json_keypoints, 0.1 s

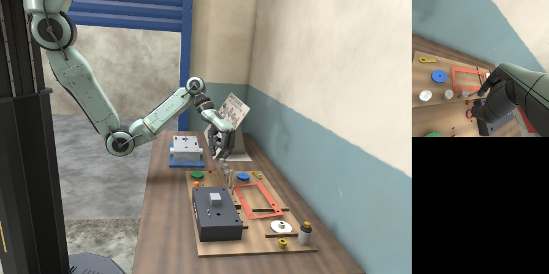R 596 176 952, -2 -15 -99, 95 -31 3, 14, tips 19 33 148, 20 79 150, 8 52 89, -13 48 79. Base. Camera 748 -782 1343, -20 92 -32, 97 23 7
{"arm": {"points": [598.5, 194.3, 1070.6, 580.3, 181.7, 951.4, 612.6, 171.2, 952.4], "thumb": [19.2, 32.5, 148.4], "index": [20.4, 79.0, 149.5], "middle": [8.3, 52.1, 89.3], "ring": [-13.5, 48.2, 79.4]}, "base": [0.0, 0.0, 0.000]}

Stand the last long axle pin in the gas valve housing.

{"arm": {"points": [629.8, 140.4, 1061.4, 617.9, 136.6, 941.0, 645.6, 123.4, 942.7], "thumb": [19.3, 34.5, 148.9], "index": [20.5, 76.7, 150.1], "middle": [7.3, 52.1, 89.3], "ring": [-13.5, 48.3, 80.2]}}
